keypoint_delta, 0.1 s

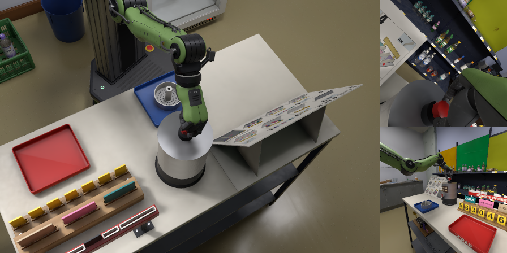R 75 942 503, -23 97 -11, 43 0 -90, 14, tips 16 27 124, 15 68 125, 7 45 63, -10 42 56. Base. Camera 2058, 8 88 47, 100 -9 0

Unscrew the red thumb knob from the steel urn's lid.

R494499497519503497503503520t500501500i500498500m500500500r500500500 B500500500
